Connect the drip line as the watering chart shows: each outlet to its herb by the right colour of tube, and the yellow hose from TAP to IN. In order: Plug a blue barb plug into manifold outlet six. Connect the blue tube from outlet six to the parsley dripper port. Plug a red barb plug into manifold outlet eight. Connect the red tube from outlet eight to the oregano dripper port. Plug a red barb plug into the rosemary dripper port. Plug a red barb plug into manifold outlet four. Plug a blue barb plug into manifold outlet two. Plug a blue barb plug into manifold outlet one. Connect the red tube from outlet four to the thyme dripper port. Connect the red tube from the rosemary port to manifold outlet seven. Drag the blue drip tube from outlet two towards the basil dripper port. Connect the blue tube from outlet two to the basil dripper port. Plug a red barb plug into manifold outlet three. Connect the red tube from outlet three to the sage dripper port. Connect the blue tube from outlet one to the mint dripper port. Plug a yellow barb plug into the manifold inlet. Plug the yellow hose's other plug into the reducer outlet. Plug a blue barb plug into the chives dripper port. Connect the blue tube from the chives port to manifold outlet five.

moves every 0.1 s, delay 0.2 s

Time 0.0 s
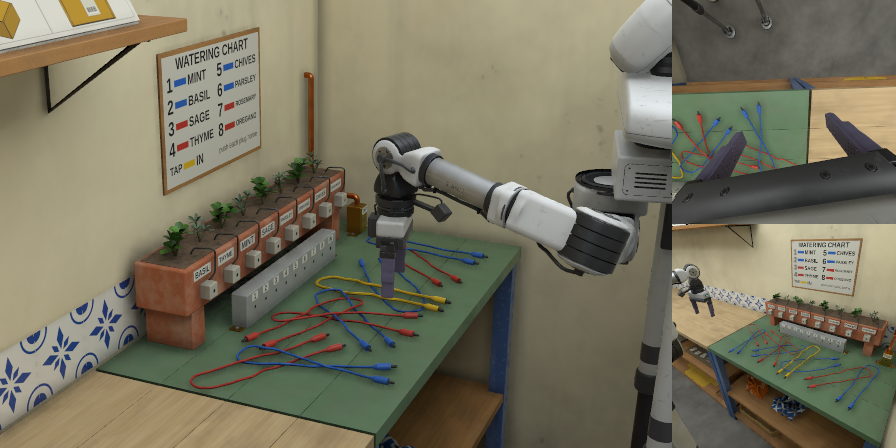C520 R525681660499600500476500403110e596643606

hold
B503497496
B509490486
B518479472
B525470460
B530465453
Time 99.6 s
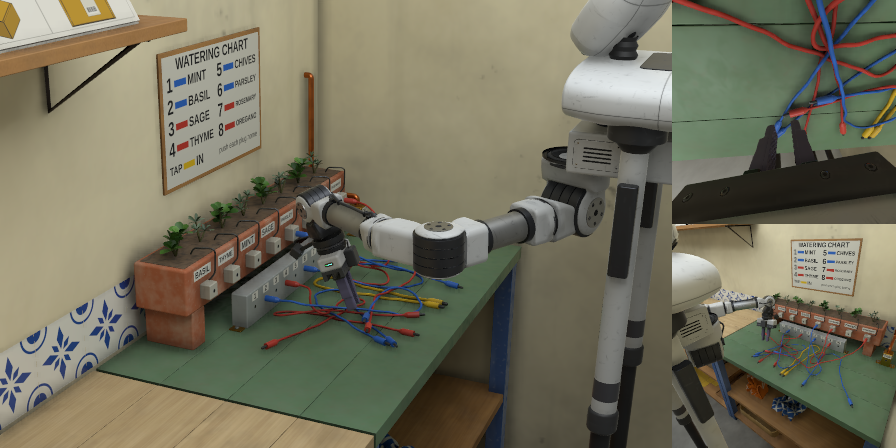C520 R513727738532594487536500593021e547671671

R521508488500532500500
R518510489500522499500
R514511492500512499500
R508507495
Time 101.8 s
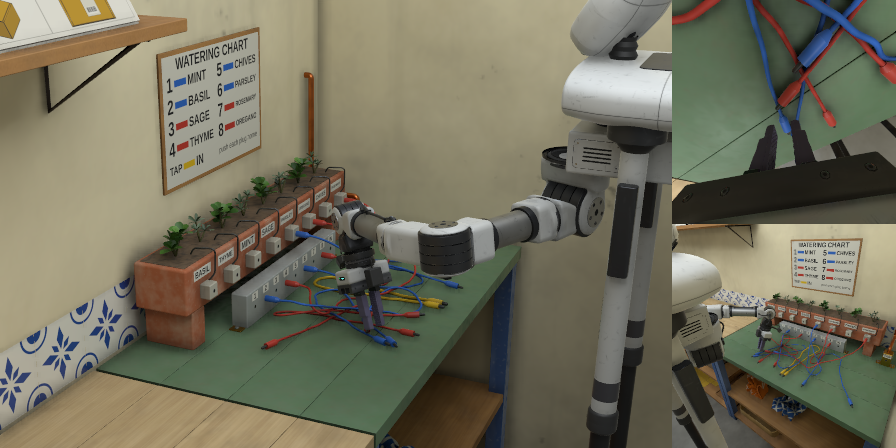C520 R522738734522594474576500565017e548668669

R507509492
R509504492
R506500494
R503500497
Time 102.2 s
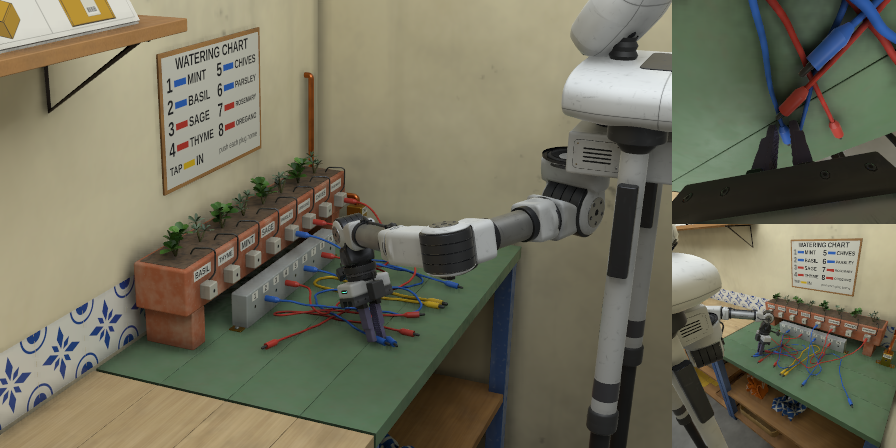C520 R523742732523594475574500567017e549669668

hold
hold
hold
hold
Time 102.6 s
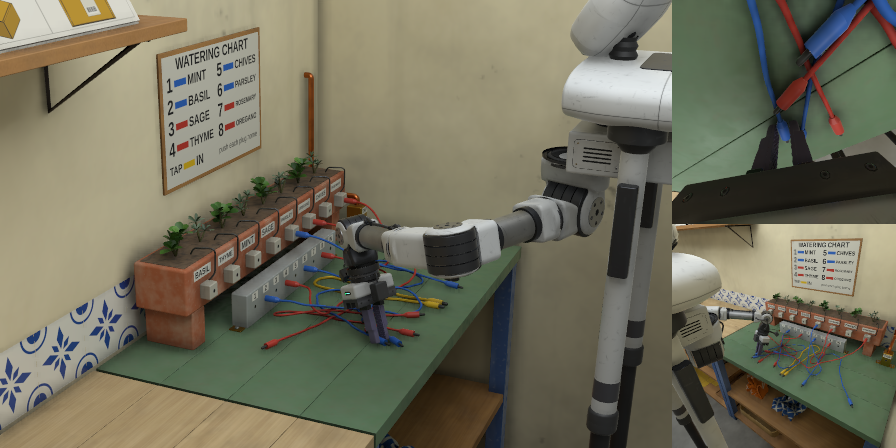C520 R524742731523594475575500567017e551669666

hold
R500500500500500500483
hold
hold
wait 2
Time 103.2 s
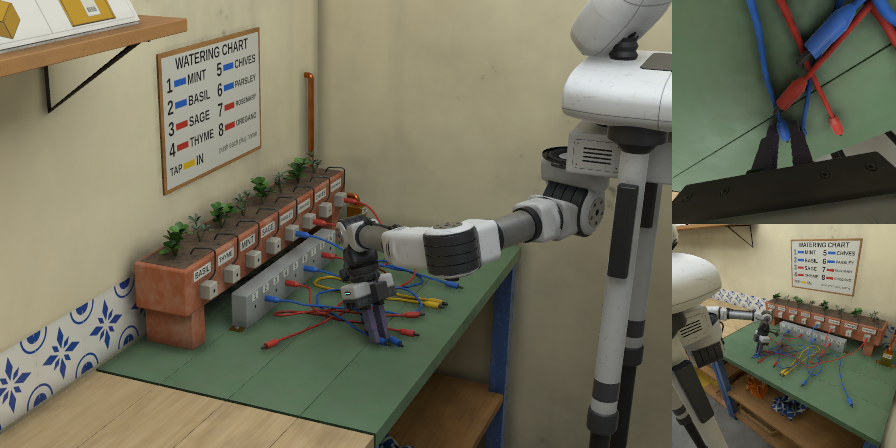C520 R524742731523594475575500567013e551669666

hold
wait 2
R494495507503500503500
R488489513507500507500
R487485513515500515500
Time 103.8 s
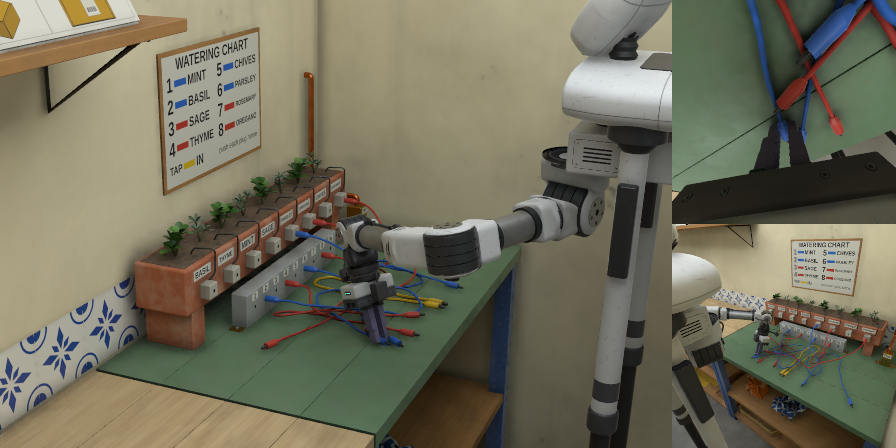C520 R524742731522594475575500567013e551668666

R491481509523498522500
R494468506522491523500
R494455504517483519500e538494472
R493449504511472514500
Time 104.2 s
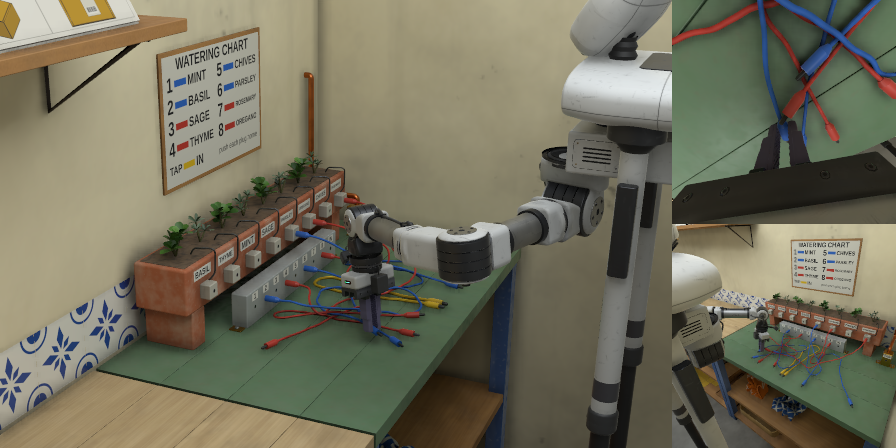C520 R520737735504600495574500567013e559670658

R494447502507464511500
R494449501503460507500
R494453500501459502500e489466510
R491458501500459495500e480464518
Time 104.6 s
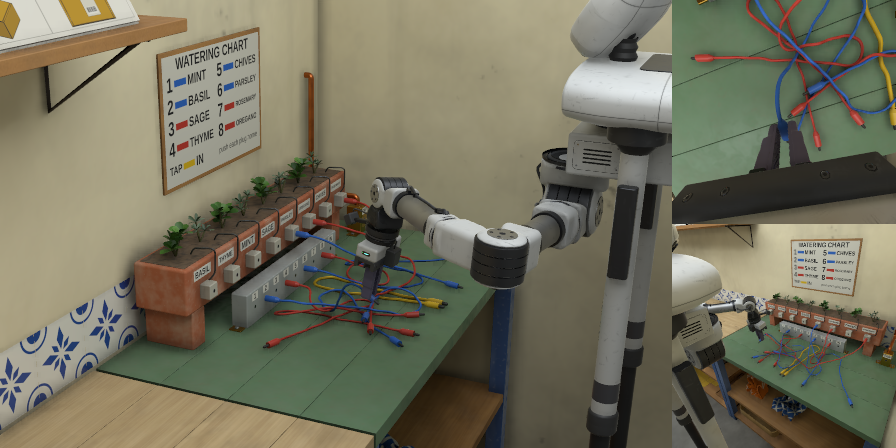C520 R518716737480598510545500589013e570665650

R488461501500460489500e476465524
R484466502501461486500e476472525
R480470503504461486500e479480523
R475475504506461488500e482487520
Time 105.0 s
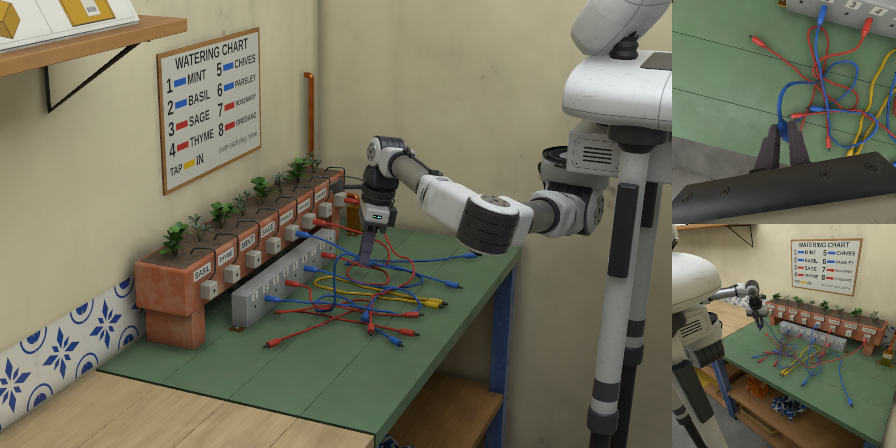C520 R514697737486599498482499598013e561649659

R471481505507460489500e484492518
R468489506509460490500e486498515
R466494506510461492500e488503511
R465500506511461494500e491509506
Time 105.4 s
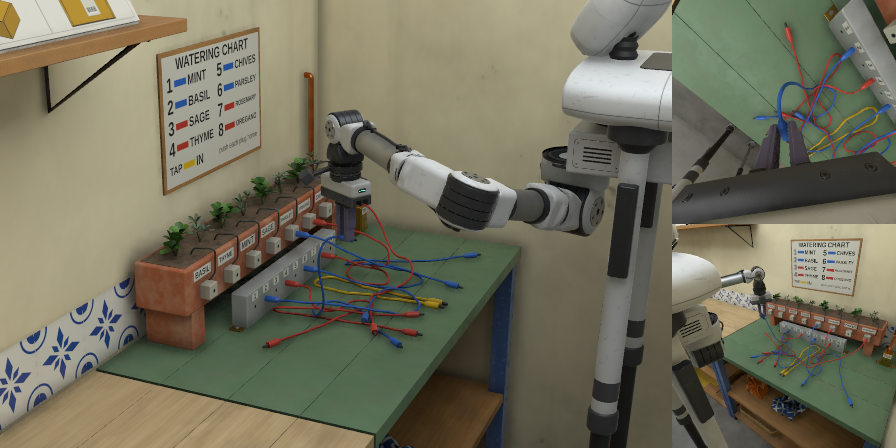C520 R503687739505600505432500573013e554645667

R465504507512460496500e494509503
R466511507511460498500e498511499
R468517506510459499500e500512496
R472525505507459501500e502511494
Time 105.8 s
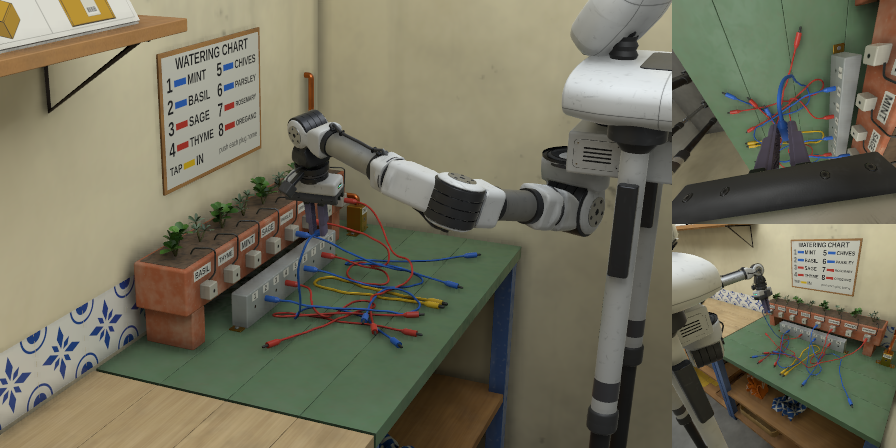C520 R489687743506597525403500525013e551649669

R476532504504458502500e504505494
R482538503501458502500e504503495
R487543502500458501500e503500497
R491548502500459501500
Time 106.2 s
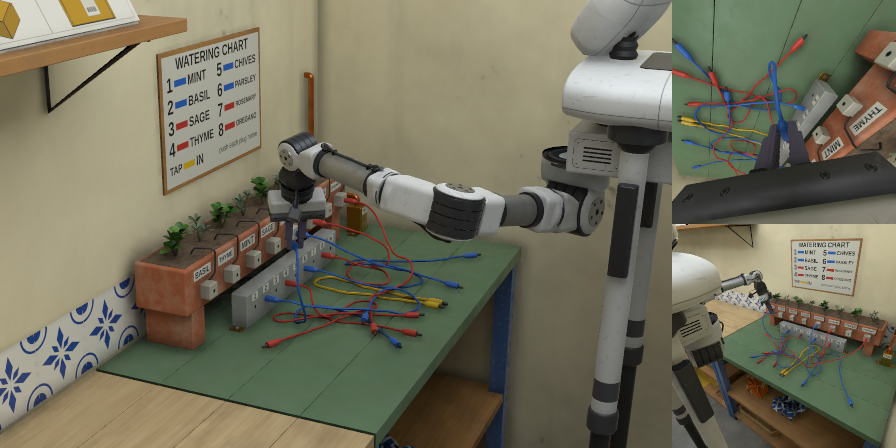C520 R478698745489594532406500466013e552652667

R492552502500459501500
R490555503500464501500e488509511
R487553505499471501500e484511516
R485541506499483501500e484513517
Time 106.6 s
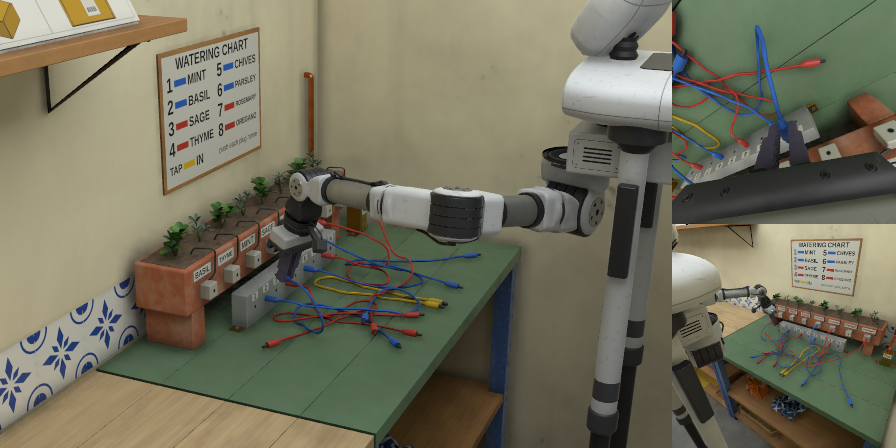C520 R474715746474594523435500424013e551653668

R486526506
R491512503
hold
hold
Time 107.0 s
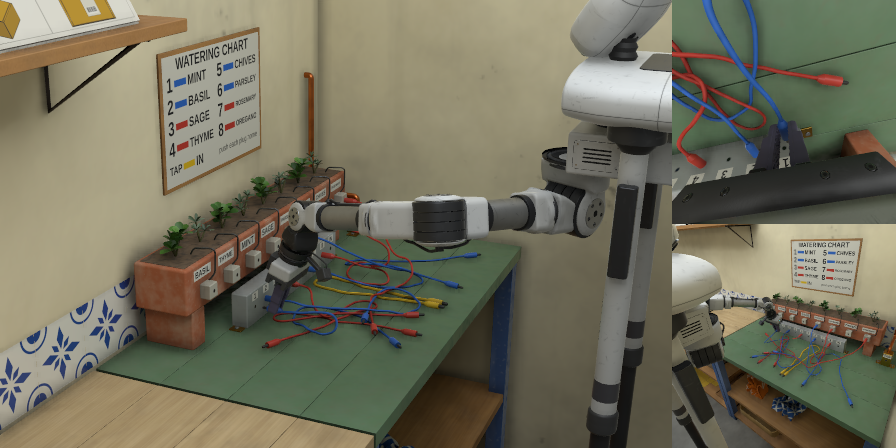C520 R468733749469594514458500409013e545659675

hold
hold
hold
hold
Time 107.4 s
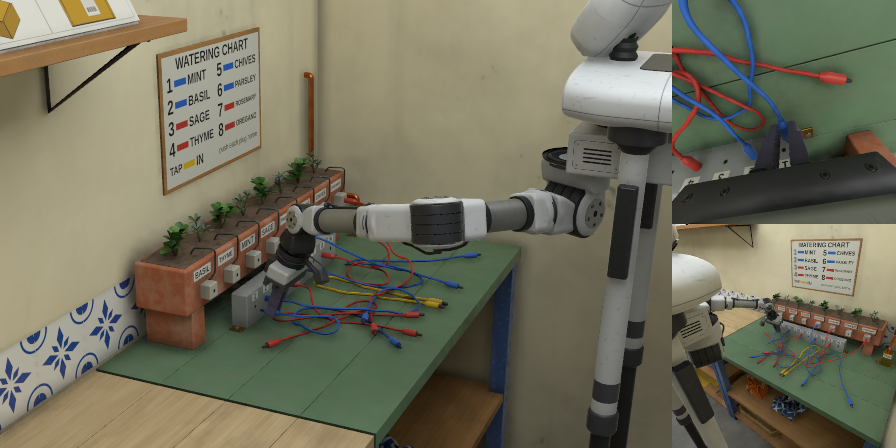C520 R467734749468594514458500409013e545659675

hold
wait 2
R499499500
hold
R500500500
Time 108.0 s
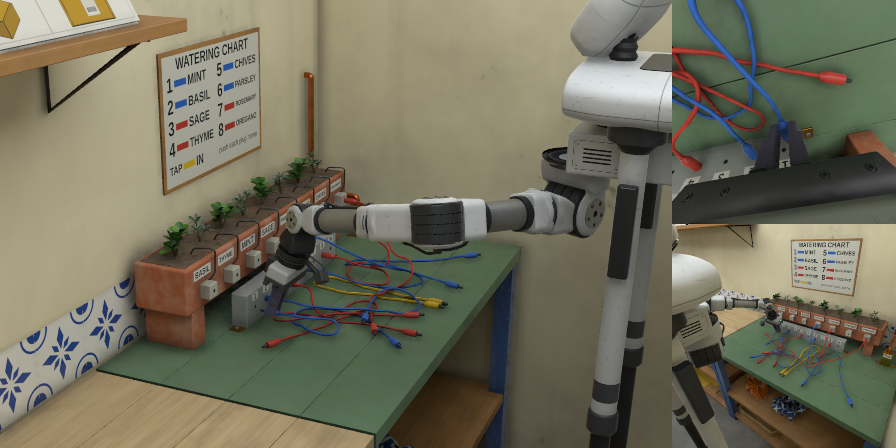C520 R467733749468594514458500409013e545659675

hold
R499500501
R496500507500499500500
R493500513501499501500
R492500512
R493500506
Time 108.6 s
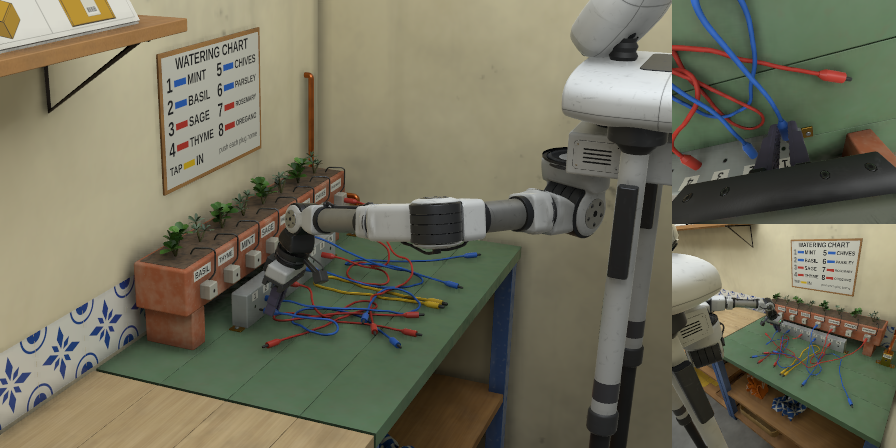C520 R466733751468594514458500409013e543659677

R494500503
R493500503
R492500503
R490500504
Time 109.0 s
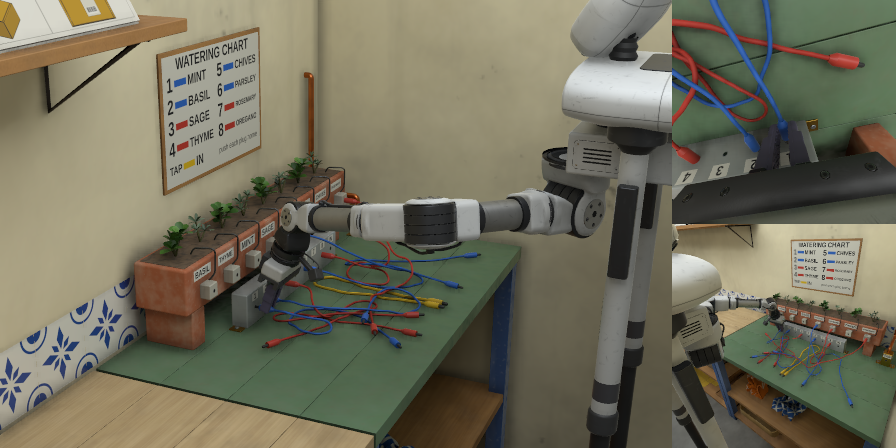C520 R464733753468594515458500409013e542660679

R489500504
R488500505e494500509
R488500505e496497507
Re498500503
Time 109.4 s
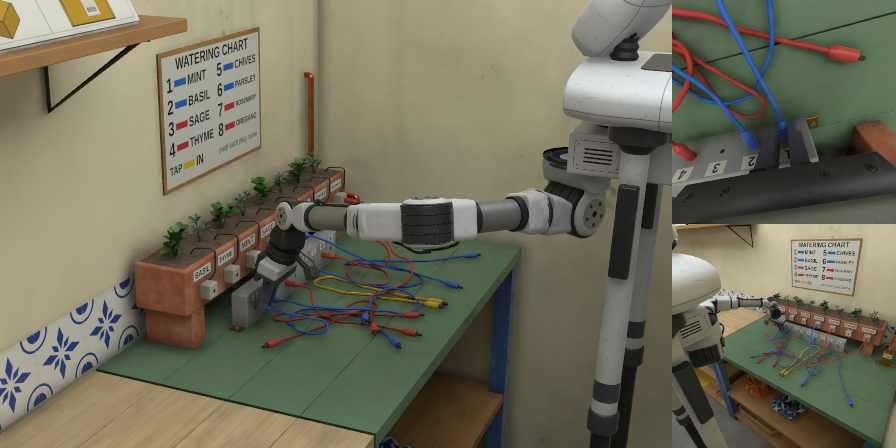C520 R462733754469594514458500409013e540661682

hold
hold
R497500501
R502500499
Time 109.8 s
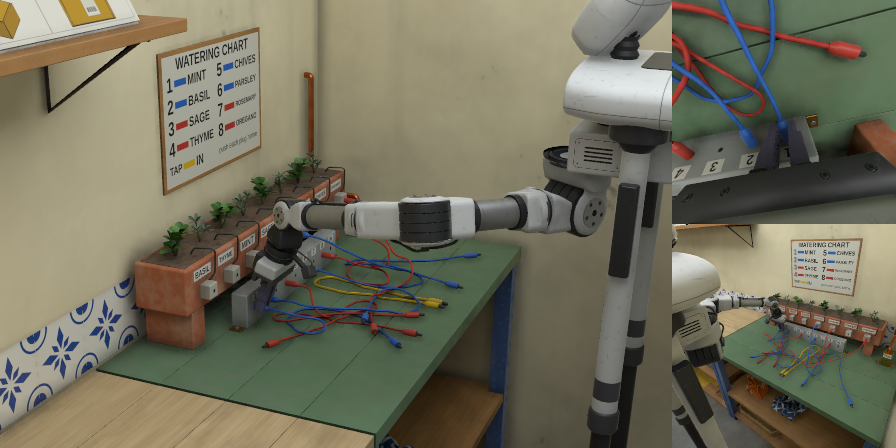C520 R461733754470594514458500409013e540661682

R503500498
hold
hold
hold
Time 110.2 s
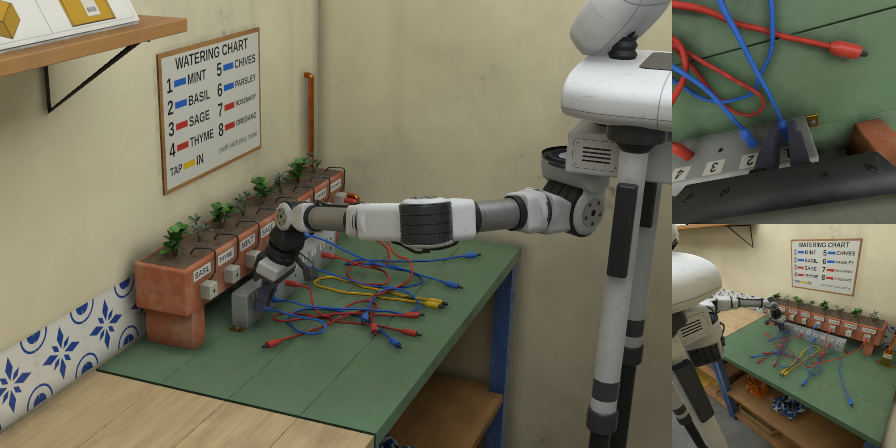C520 R462734754467593515458500409013e541661680

R502499499499500499510
R501499499499500499508
hold
hold
hold
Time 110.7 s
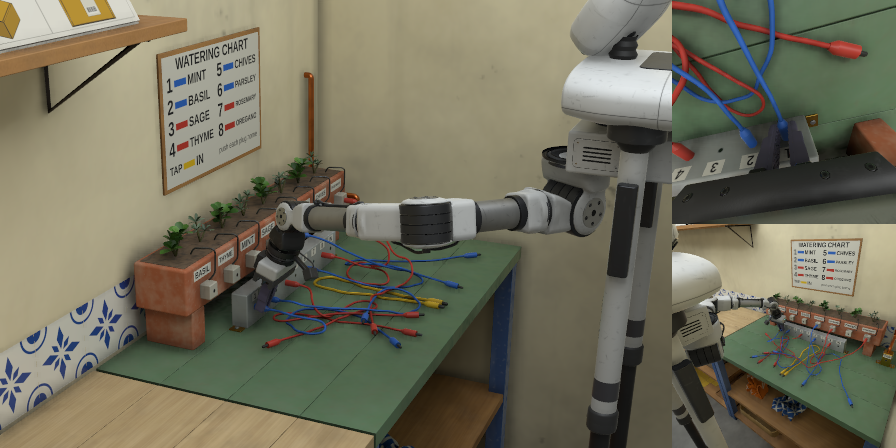C520 R462734754468594515458500409018e541661681

hold
hold
hold
hold
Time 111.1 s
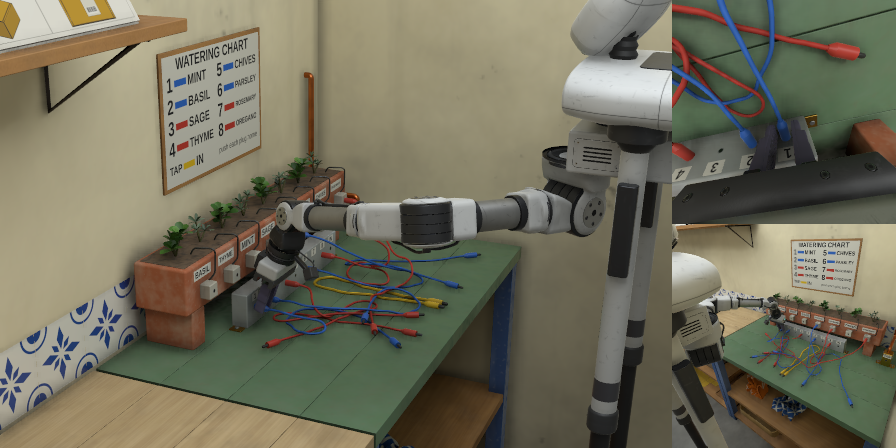C520 R462733754468594515458500409021e541660680

R504490497
R509480492500497500500e508484491
R514478483500486500500e512478487
R516483475500473500500e513478487
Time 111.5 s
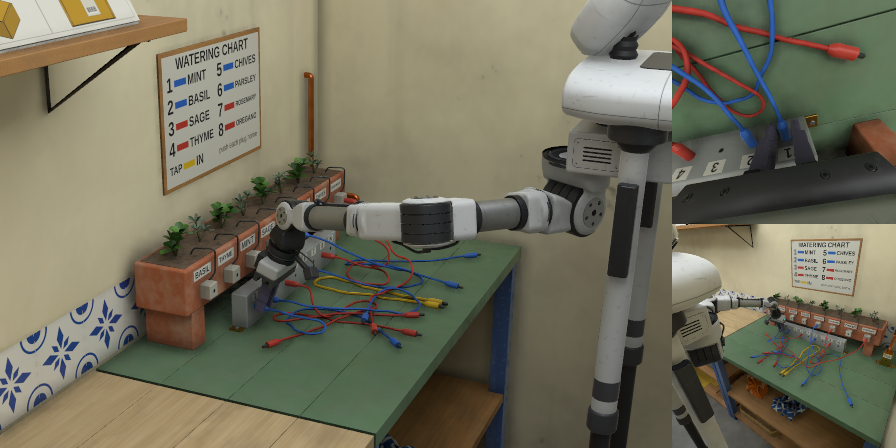C520 R463731753468594514459500409021e542658679

R512490472500464500500e509481493
R506496471500460500500e503486500
R502500473500459499500e498490506
R500503473500458499500
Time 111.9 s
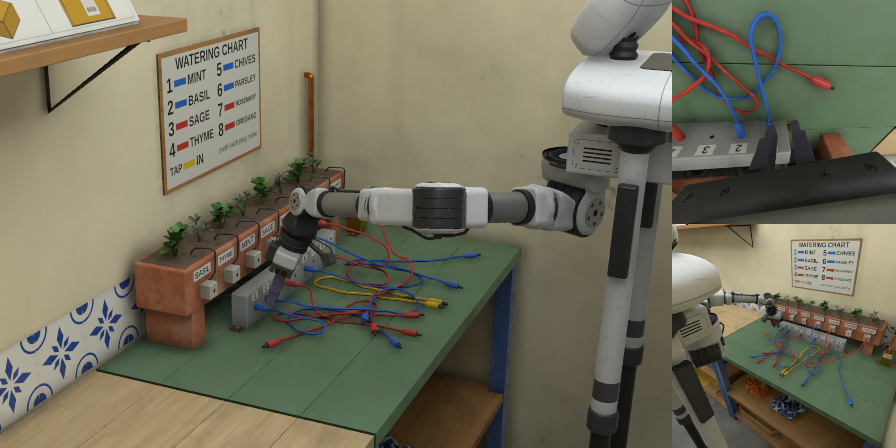C520 R468725743465594501497500400021e546650675

R500509475499461500500
R501514477499465500500
R502517481500476500500e496505504
R502516486500487500500e499505500
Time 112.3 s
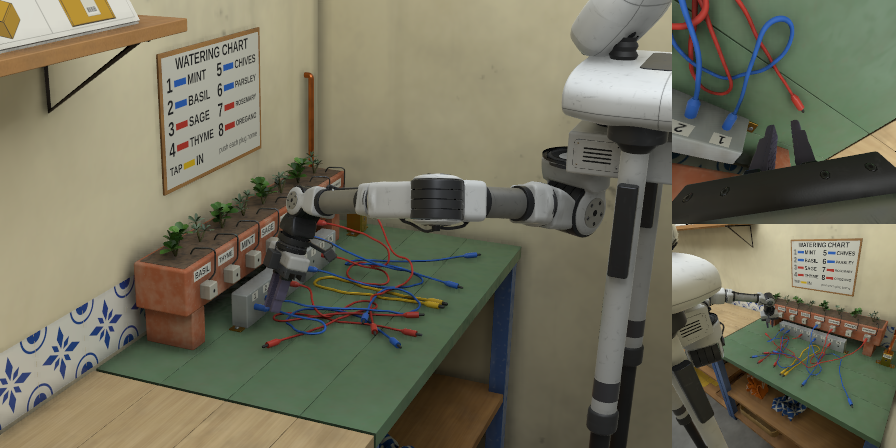C520 R468727732471594482551500414021e544650678

R502510492500495500500
hold
hold
hold
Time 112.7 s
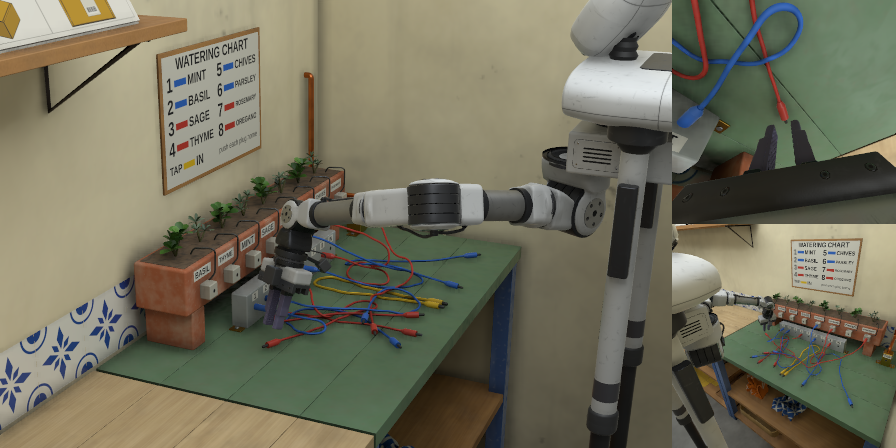C520 R468733727475594478566500425021e544652678

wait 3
R500507500499499500500
R500514501499499501500
R501518501499499501500
R501518500
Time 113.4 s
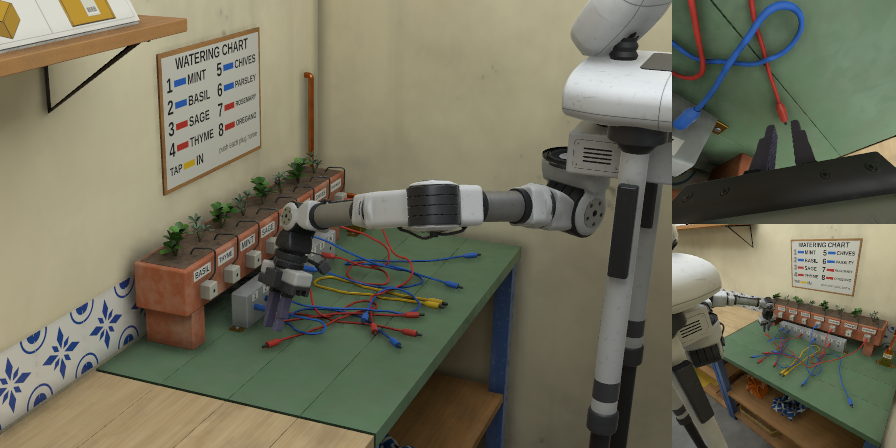C520 R468734727475594477566500425021e543652678

R500515500
R500511500
R500506500
hold
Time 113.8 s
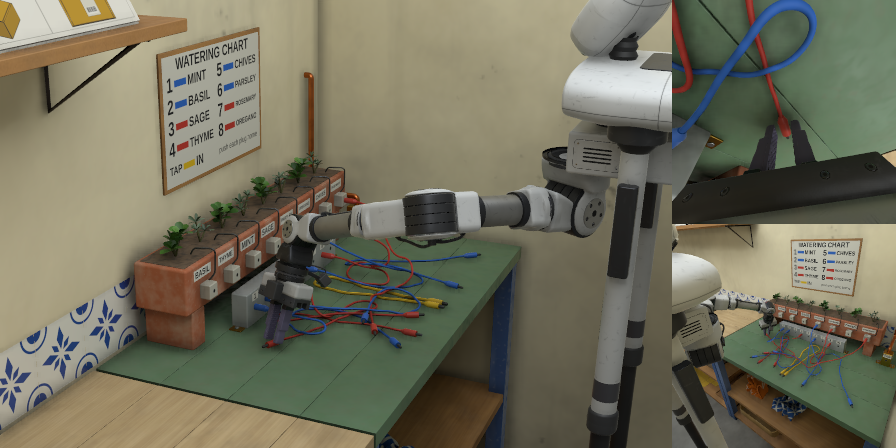C520 R468741728474594476567500426021e542657679

hold
R500500499500500500479
hold
R500500500
Re499497502
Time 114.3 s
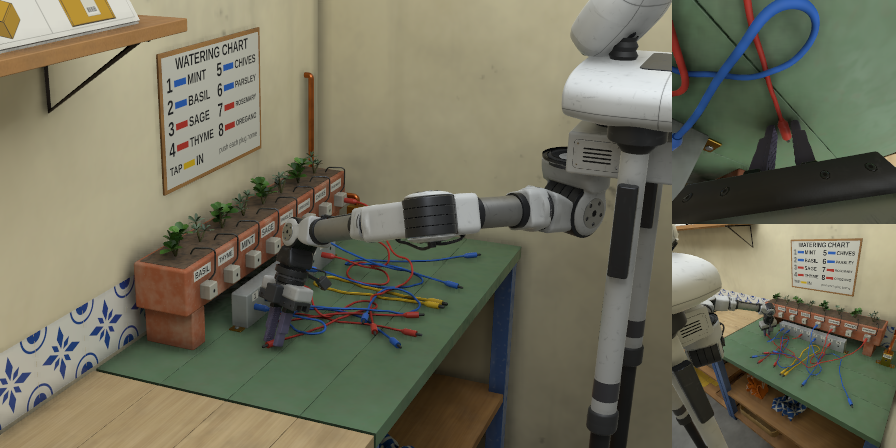C520 R469742727474594476567500426017e542657679

hold
hold
hold
R500490500
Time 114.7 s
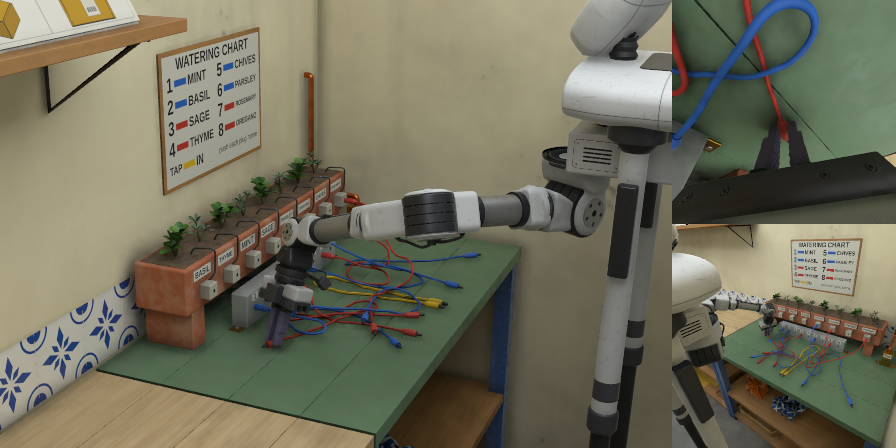C520 R469742728474594476567500426012e542657679

R500478500500502500500
R500464501500511500500e509480492
R499456501500523500500e515474487
R499455502500532499500e519475483
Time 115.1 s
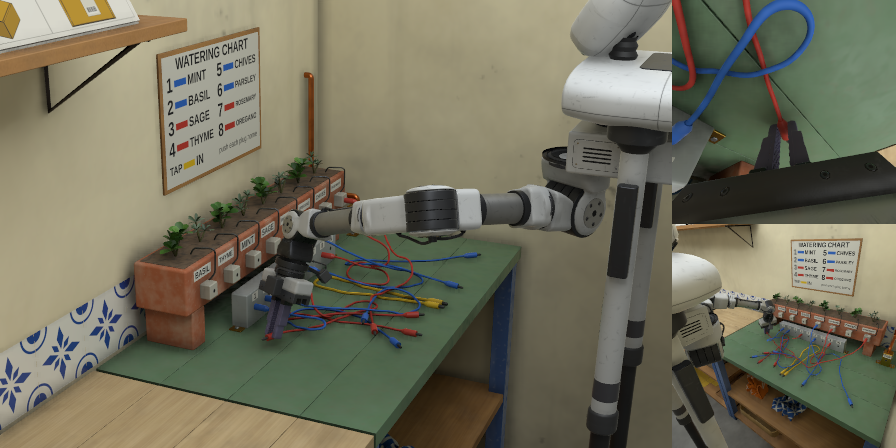C520 R469734728472593478562500422012e544652678

R499458502500536499500e520482481
R499462503501537499500e519488482
R497464505501538499500e516493485
R494467513500539499500e508499492
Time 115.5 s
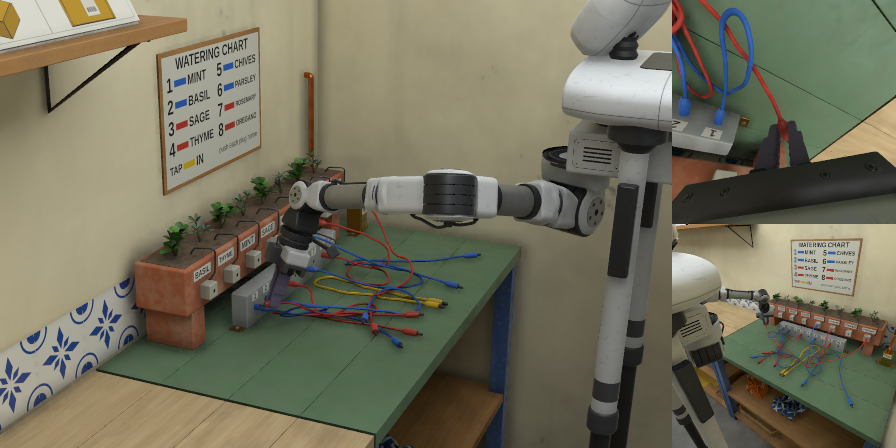C520 R468716729465594493518500402012e551644670

R491474521500537499500e498505500
R486495526500531499500e487513509
R482514525500523499500e481519515
R481519519500513500500
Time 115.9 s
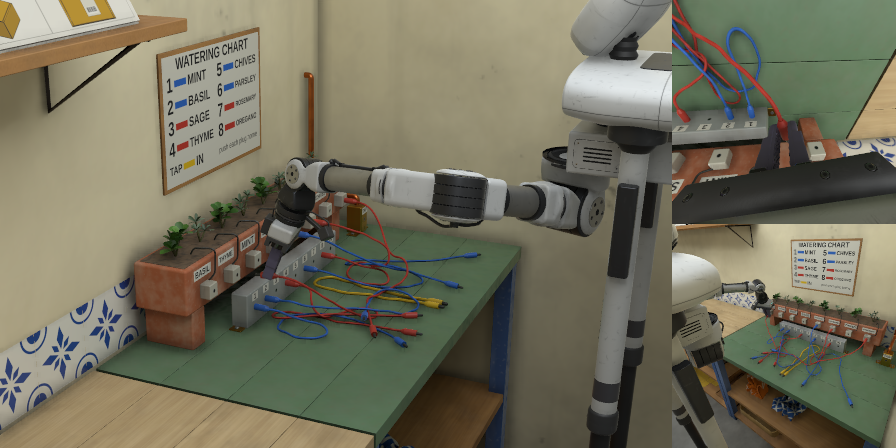C520 R465706736467594511468500405012e551646670

R483514512
R490506505
hold
hold
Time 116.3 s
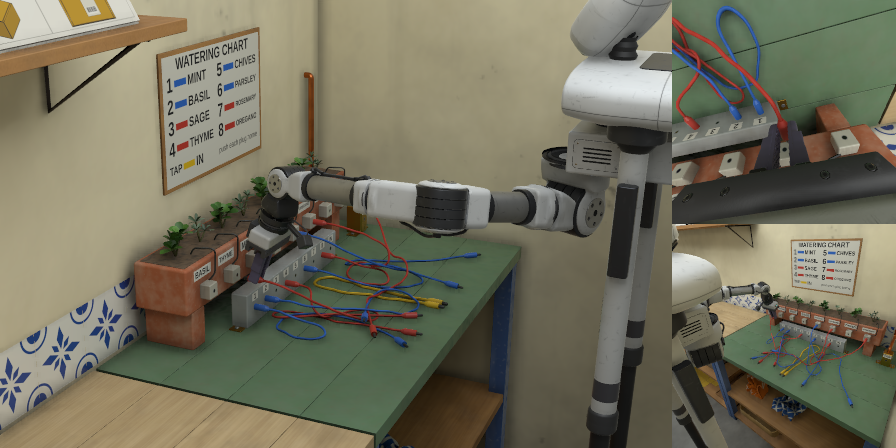C520 R459712742469594514457500410012e546652675

hold
hold
hold
hold
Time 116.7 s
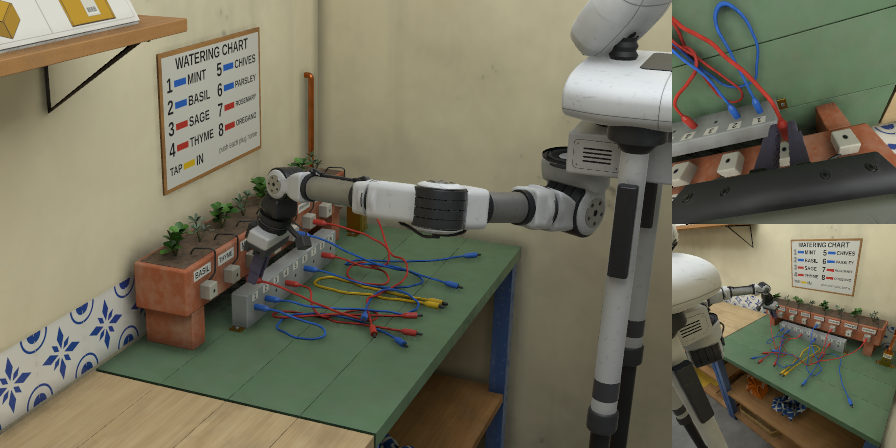C520 R459712742469594514458500409012e546652675

hold
hold
hold
hold
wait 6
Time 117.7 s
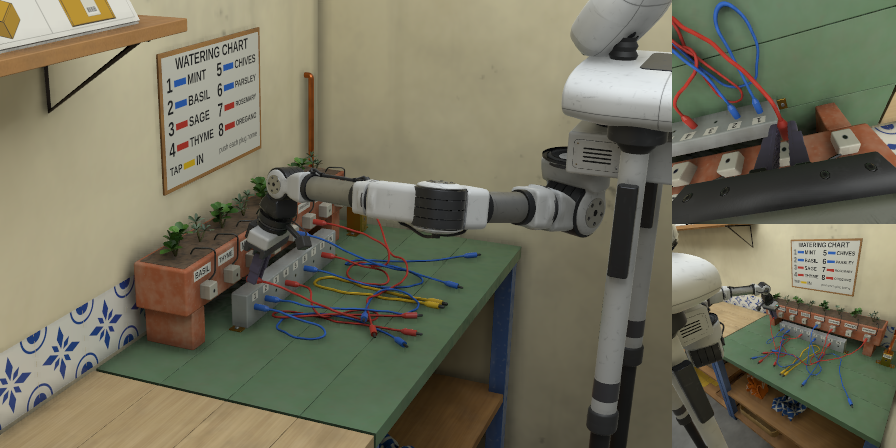C520 R459712742469594514458500409012e546652675

R499500501
R496500507500500501500
R493500512501500502500
R493500511
R494500506
R494500503
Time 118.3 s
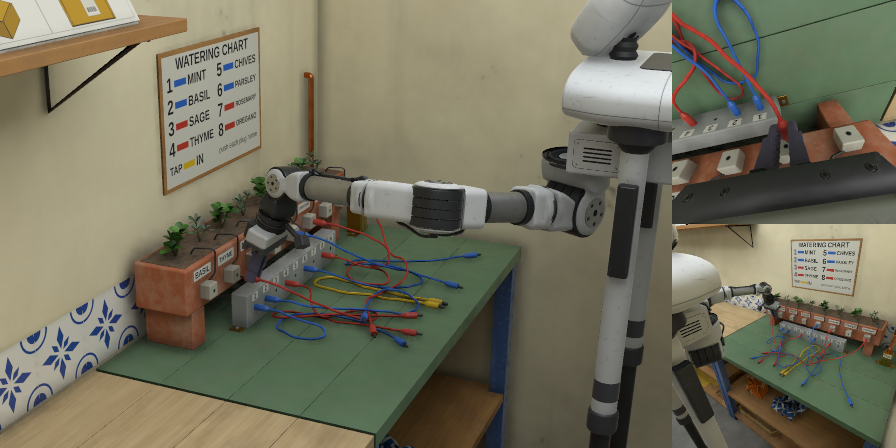C520 R457712745467593515458500409012e544652677

R494500503
R493500503
R490500504
R488500505e495498509
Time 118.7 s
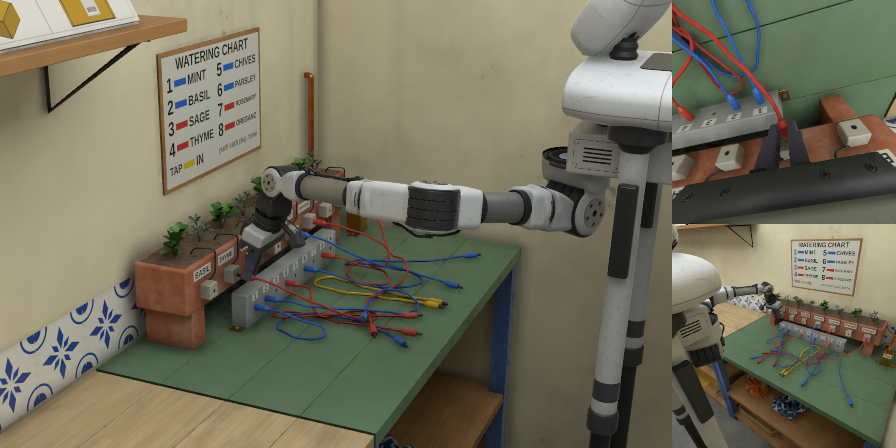C520 R455712746468593515458500409012e542653680

R488500505e495498509
hold
hold
hold
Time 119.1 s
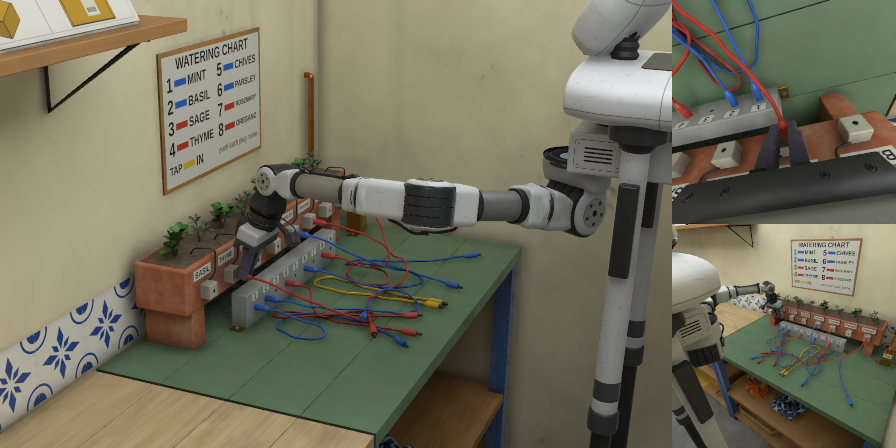C520 R453712747469594514458500409012e541653683

R497500501
R501500500
R502500499
R502500499500500501500
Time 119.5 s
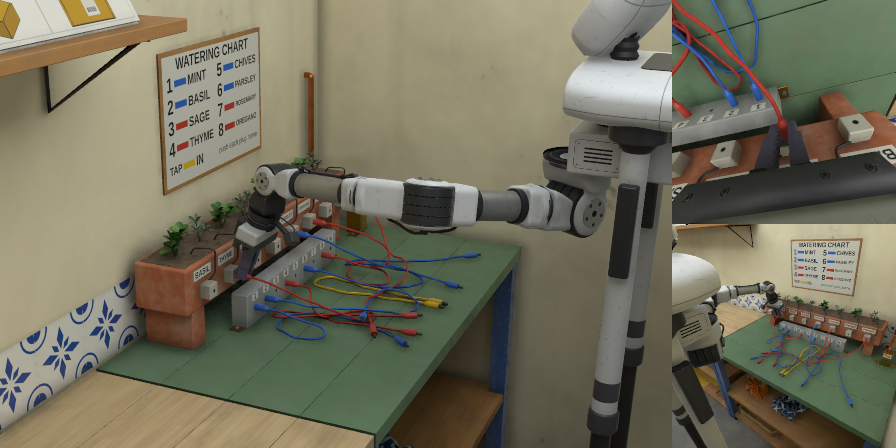C520 R453712747468594515458500409012e541652681

hold
hold
R501500500500500500510
R500500500500500500509
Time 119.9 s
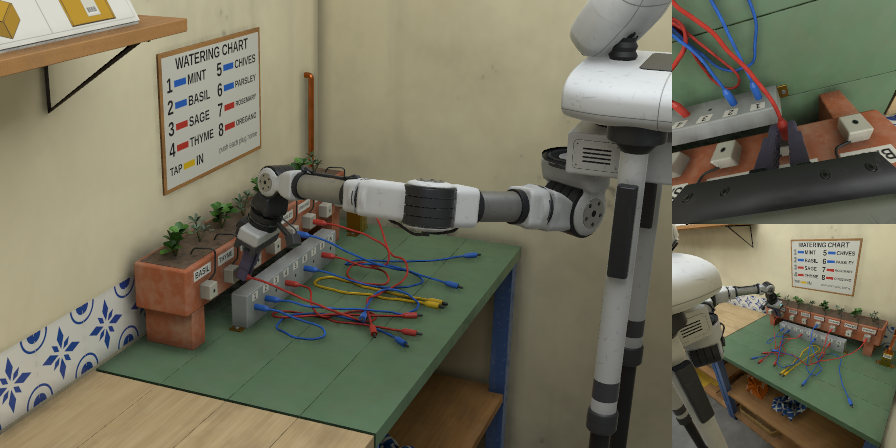C520 R453712747466593515458499409012e542652681

hold
hold
hold
hold
hold
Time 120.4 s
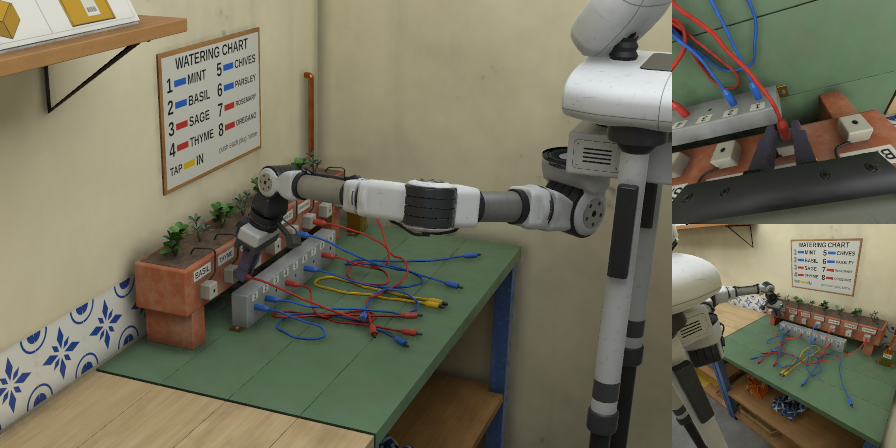C520 R453712747466593515458500409021e542653681

hold
R505490499500500500503
R513482497500498500500
R530482494500489500500e515479485
R544490492500477499500e521472482
R550501493500468499500e519471487
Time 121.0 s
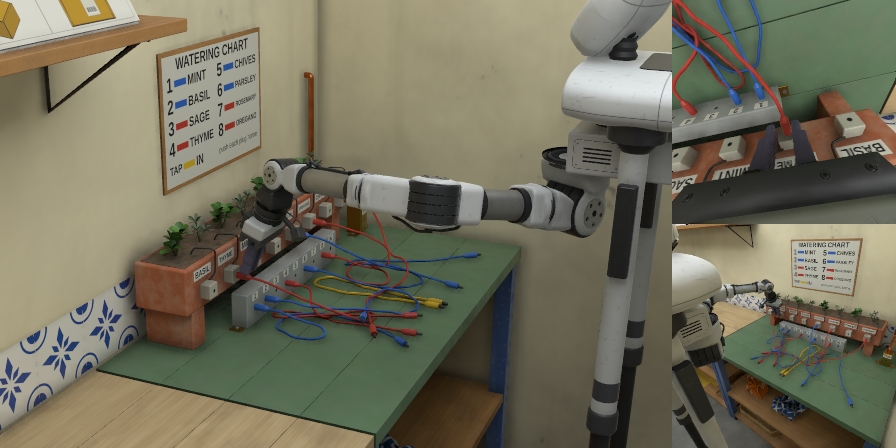C520 R459707746466593513463499407024e545648677

R549510495499462499500e510487493
R546515497499460499500e502499498
R542516499500460500500e498500503
R539516499500459499500e495497508
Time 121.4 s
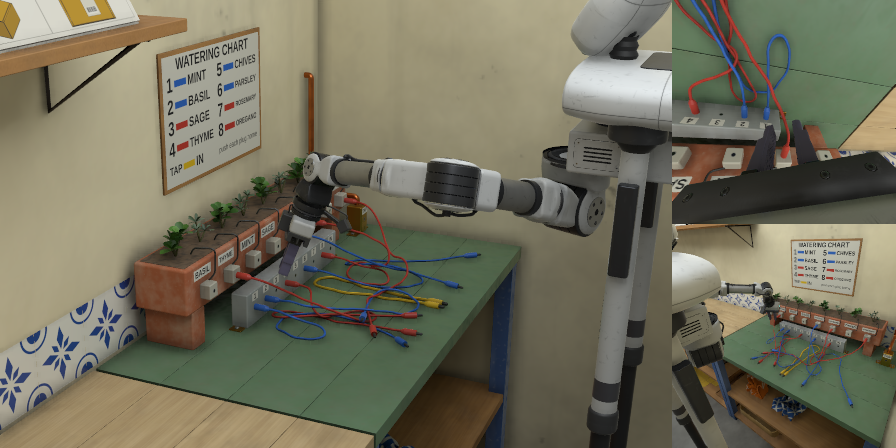C520 R479710743465593495513499401024e550641673

R538516499500459498500e492498511
R538517499501459498500e492500510
R539517499501460499500e493502508
R540518499500460500500e493504508
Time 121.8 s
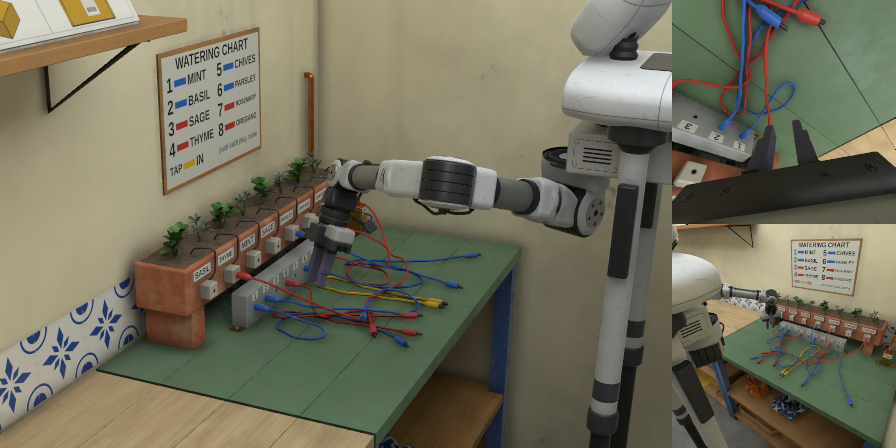C520 R494716742475594478565500424024e548640676

R541520499498460501500e492506508
R543523499498463501500e493508506
R542524499499468500500e495511502
R533521499500479500500e498510498
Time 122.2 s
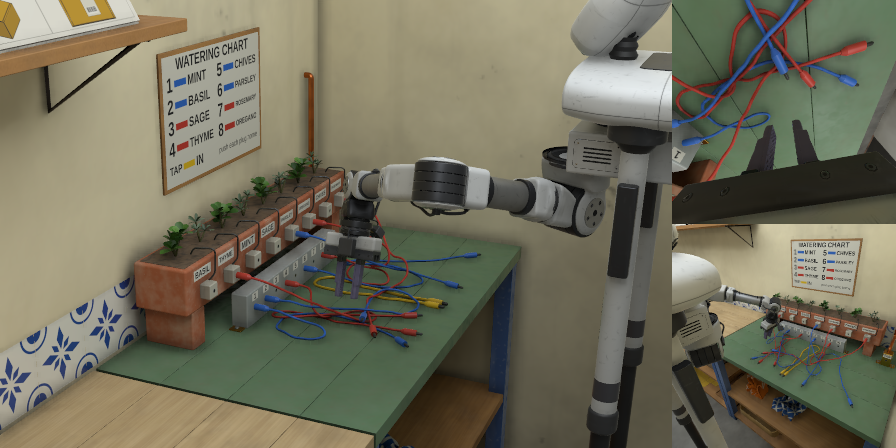C520 R511725742490594467595500470024e545643679

R522517499500489500500
R511510500
R504504500
hold
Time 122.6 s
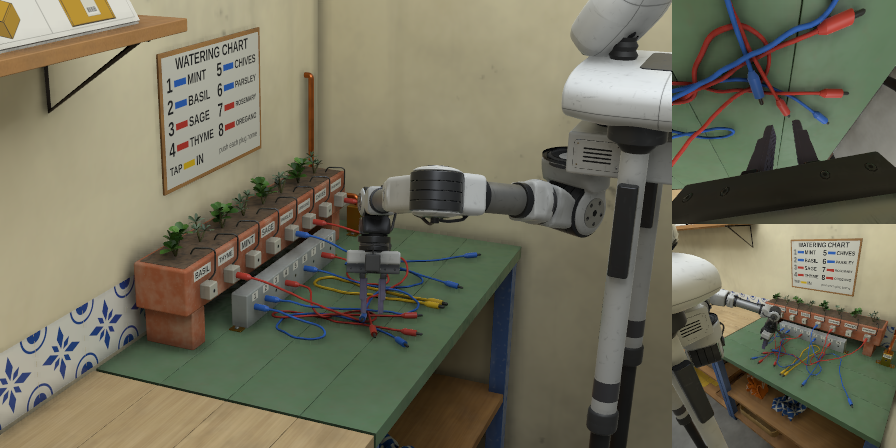C520 R522732741497594466599500490024e545646679

hold
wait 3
R499507501504498500500
R499514503508495500500
R500518502509494499500
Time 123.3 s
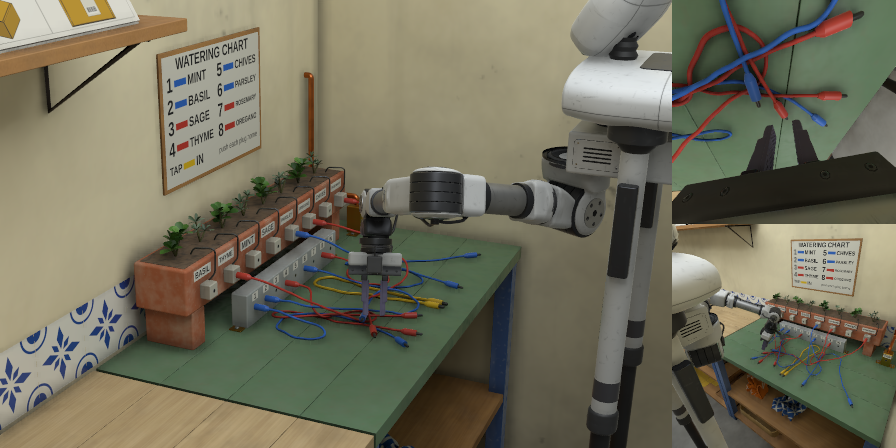C520 R522732741497594466599500490024e545647678

R500518501508495500500
R500516501506497500500
R500512501
R500507500
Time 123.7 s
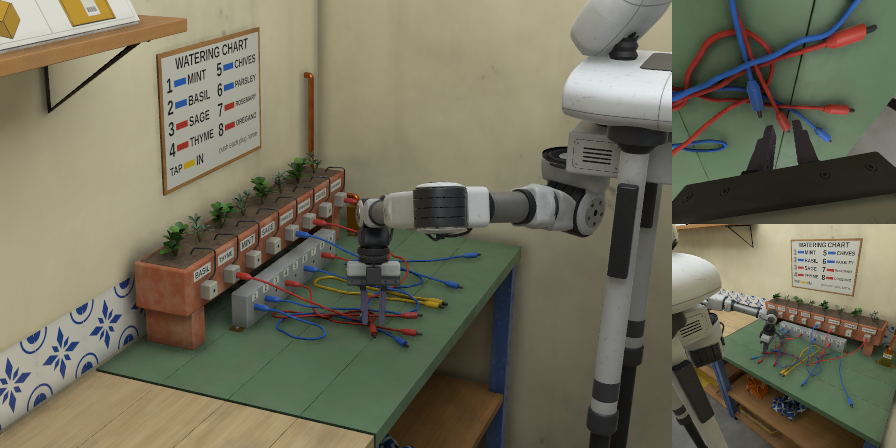C520 R521739742500597477600500497024e547654673

R500503500
hold
R500500500500500500476
hold
